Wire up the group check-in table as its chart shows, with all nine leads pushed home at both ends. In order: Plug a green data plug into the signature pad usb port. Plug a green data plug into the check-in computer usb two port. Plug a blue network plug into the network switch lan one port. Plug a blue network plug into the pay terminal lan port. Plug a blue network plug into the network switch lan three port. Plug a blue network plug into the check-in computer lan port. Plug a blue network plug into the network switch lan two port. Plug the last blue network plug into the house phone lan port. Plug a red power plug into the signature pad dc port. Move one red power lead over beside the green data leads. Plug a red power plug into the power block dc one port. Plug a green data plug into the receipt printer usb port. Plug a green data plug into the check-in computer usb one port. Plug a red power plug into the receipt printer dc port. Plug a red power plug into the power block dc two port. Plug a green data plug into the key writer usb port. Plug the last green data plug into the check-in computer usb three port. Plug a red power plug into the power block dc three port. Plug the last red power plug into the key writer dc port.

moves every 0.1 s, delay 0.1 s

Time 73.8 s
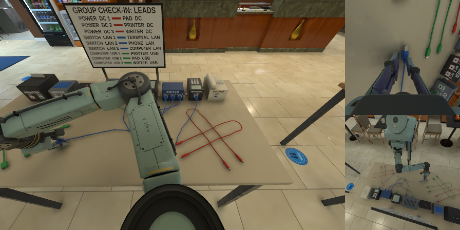C546 R376617321480587546466450580018e471556328 E500546

R500500500
hold
hold
hold
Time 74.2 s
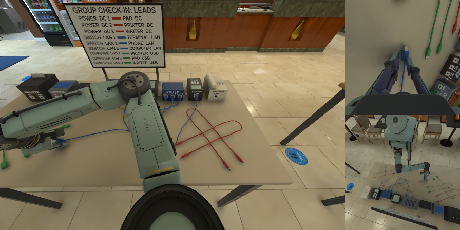C546 R376616321480587546466450580018e471556328 E500546

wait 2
R500501500
R499502500
R498501502
R498500505
R498500506
R498501506500500501500
R498502505
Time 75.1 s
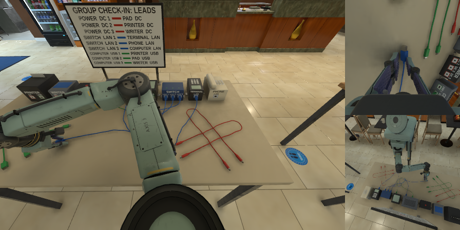C546 R375616322480587546466450580018e471556328 E500546

R498502504
R498502503
R499502502500500500495
hold
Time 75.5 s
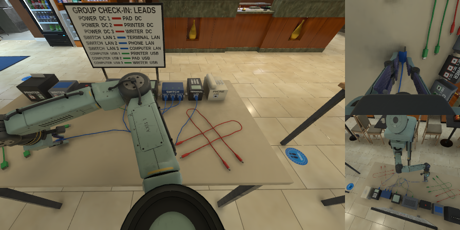C546 R374617324480587546466450580018e471557328 E500546

R499501501500500499494
hold
R500501500500500500500
hold
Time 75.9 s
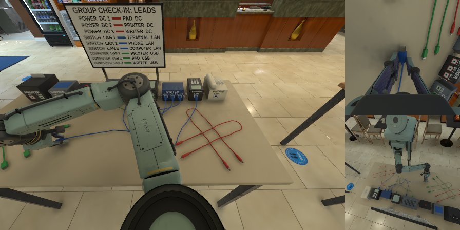C546 R374617324480587546466450580018e471557328 E500546

hold
hold
hold
hold
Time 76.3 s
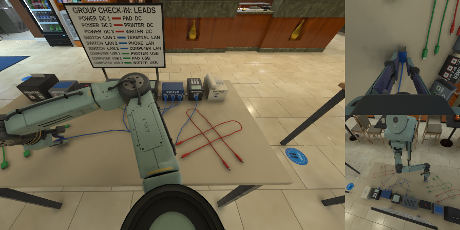C546 R374617324480587546466450580017e471557328 E500546

R500501500499500499500
R500499501493500497500
R499497502486500494500
R499497504481500491500
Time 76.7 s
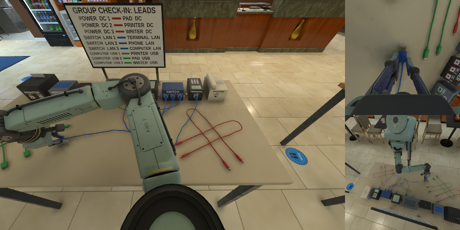C546 R374616325484592536464460584016e470559328 E500546

R499498504477500490500
R498499503477500490500
R498500502479500491500e483509495
R499503502488500495500
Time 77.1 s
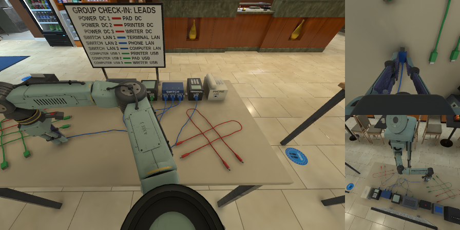C546 R373616326498600503461497592016e464564327 E500546

R499505502
R499505501
R499507501
R500508501
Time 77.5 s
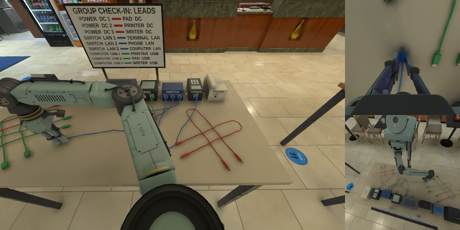C546 R373616327499600500460500592016e463565327 E500546

hold
R500509501
hold
R499508501
R499507501500500499490
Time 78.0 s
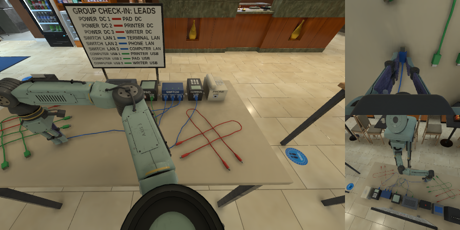C546 R373616327499600500460500592016e463565327 E500546

hold
R500506501501500500500
hold
hold
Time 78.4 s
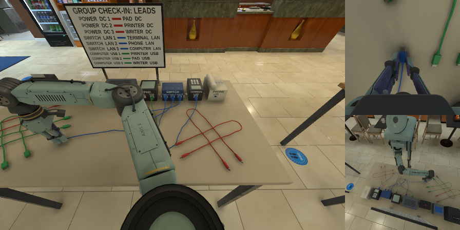C546 R373616327499600500460500592016e463565327 E500546

hold
R500501500500500500500
hold
R500501500
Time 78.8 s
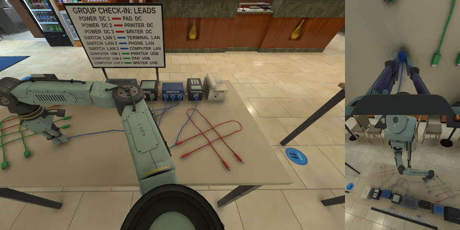C546 R373616327499600499460500592016e464565327 E500546

hold
R500500500
hold
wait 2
R500500500500500500510
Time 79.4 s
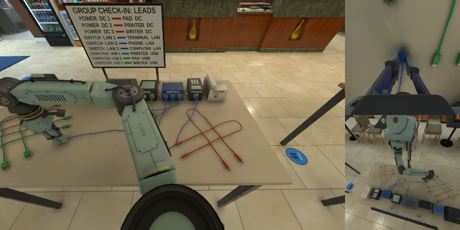C546 R373616327499600500460500592015e464565327 E500546

hold
R500501500
R500504500
R500507500
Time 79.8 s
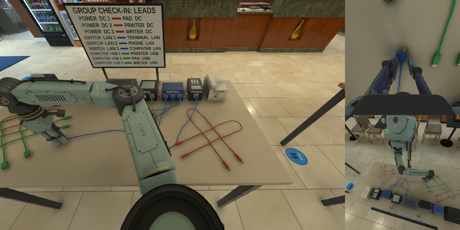C546 R373617327499600500460500592026e464565327 E500546

R500505501501500500492
hold
hold
hold
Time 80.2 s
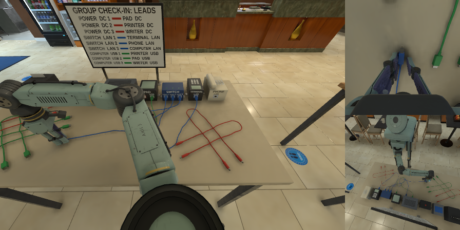C546 R373618327499600500460499592018e464566327 E500546

hold
hold
R500493500500500499507
R500487500
R499486499
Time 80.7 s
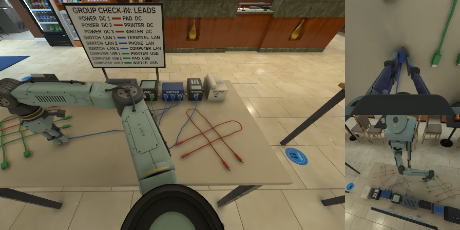C546 R373615327500600500460500592024e463565327 E500546

R500489499
R500494500
hold
hold
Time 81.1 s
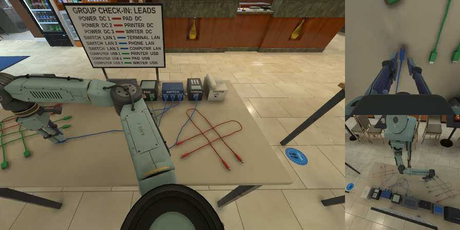C546 R373612327500600500460500592025e463563327 E500546

R500500500
hold
hold
R501500501
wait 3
R499498501494501498493
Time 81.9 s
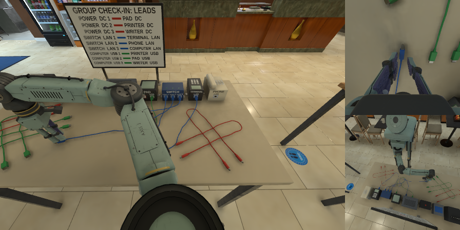C546 R374612327500600500460500592025e463563327 E500546

R499496503487503496500
R499498504485503495500
R499502503485503494500
R499504504484503493500
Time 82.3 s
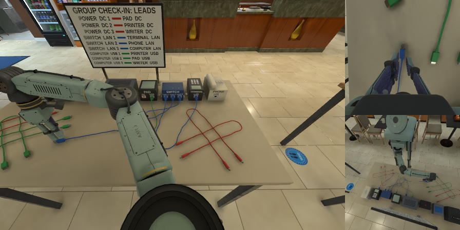C546 R373612328507598479465522591018e456567324 E500546

R499504504485503494500
R499505503486503494500
R499504503488503495500
R499507502491502496500
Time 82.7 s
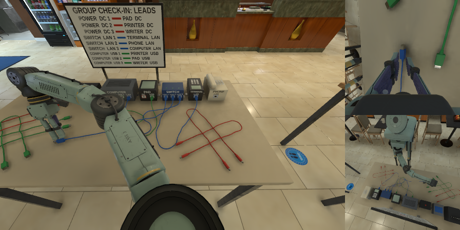C546 R373613330513591460471542586018e448570320 E500546

R500510501494501498500
R500507501497501499500
hold
hold
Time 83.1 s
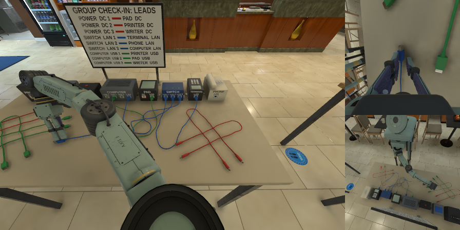C546 R373616330514586452474550582018e442572315 E500546

hold
hold
R500502500
R500505500
R500506500
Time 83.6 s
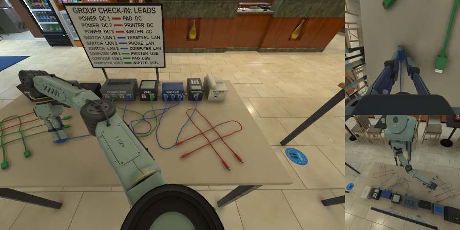C546 R373616330514587452474550583018e442572315 E500546

R500500500
hold
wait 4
R500501500
R500502499501499499500
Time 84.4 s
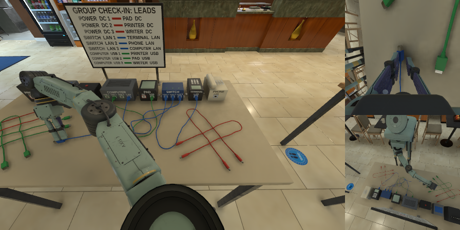C546 R373617330514587452474550583018e442573315 E500546

R500501497
R501501495
R502501494
R502502494
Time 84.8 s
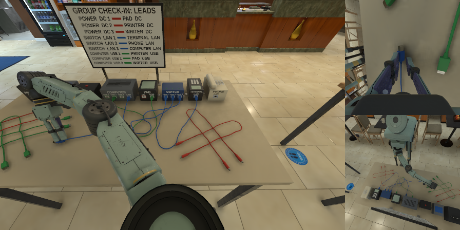C546 R373616329515587453474549583018e442573316 E500546

R501502495
R501502496
R501503497
R501502498500501500496
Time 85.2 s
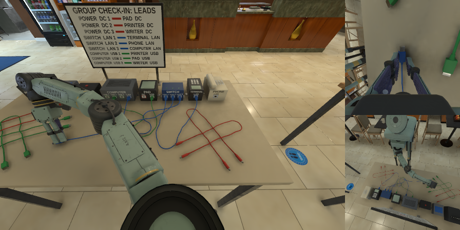C546 R373617327516587453474549583018e445574318 E500546

hold
R500501500500500500500
hold
hold
R500501500500500500497
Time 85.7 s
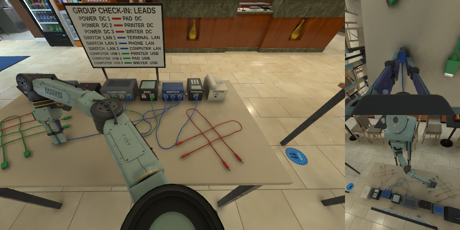C546 R374617327515587453474550583016e446574319 E500546

R500500500501500500500
R500498500507500502500e513492508
R500496499514500505500e526484515
R501496497520500507500e531480517
R502498496523500508500
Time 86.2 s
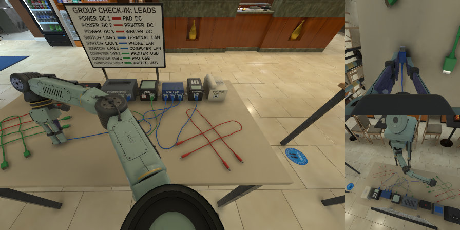C546 R374616326512592463472539588016e452571322 E500546

R502499496524500508500
R501499497522500507500
R501502497512500504500
R500505498
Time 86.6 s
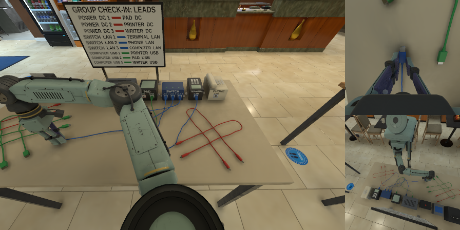C546 R374615325501600500470501595016e464562327 E500546

R500506500
R500505500
R500504500500500500500
R500504501
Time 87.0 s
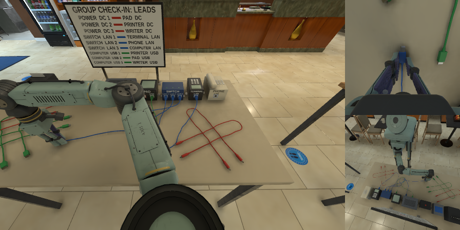C546 R374617324500600500470500595016e464563327 E500546

R500504501
hold
R500503501
R500502501500500500492
R500502501500500500492
R500502501500500500492
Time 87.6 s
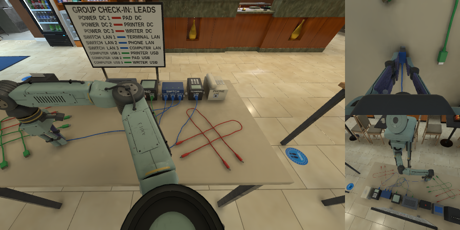C546 R374617324500600500470500595015e464563327 E500546

hold
hold
hold
R500485501499500501500e503491500
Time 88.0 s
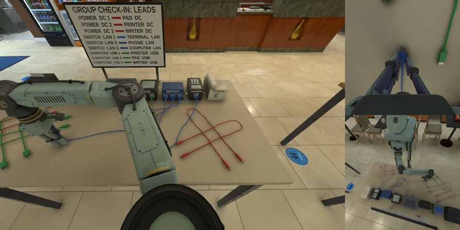C546 R374617324500600500470500595015e464563327 E500546

R500466500499500502500e502481498
R503448500500501502500e503475496
R508439501500502500500e505472494
R517438504499505500500e510469495
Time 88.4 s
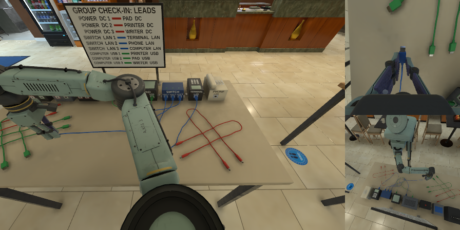C546 R376597325497600500471499596015e466554326 E500546

R526440506499507500500e518470497
R535442508500510499500e525472498
R540451508500511499500e529475499
R549463511500514499500e541481502
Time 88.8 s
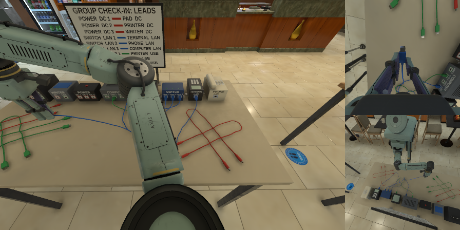C546 R388575327497600500483499599015e473544325 E500546

R558477514499516499500e552488504
R563489515499517499500e559495504
R564497515499518499500e560500502
R565501516499519499500e562502498
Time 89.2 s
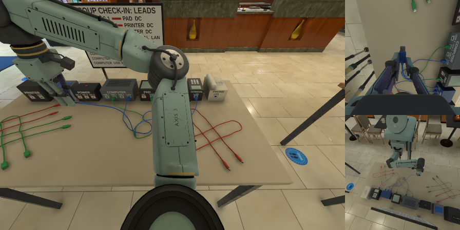C546 R413566333497600501507499600015e495538326 E500546

R566501516499519499500e561503493
R567501515499519499500e560505489
R566501515500518499500e557506485
R566501516500518499500e555506481
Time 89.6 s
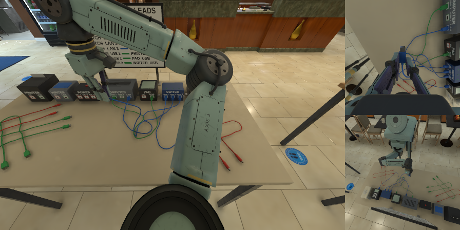C546 R443566339497600502535500594015e522539323 E500546

R564501516499518500500e550507479
R566501516499519500500e549502472
R566500515500519499500e546493464
R564499515500518499500e540495465
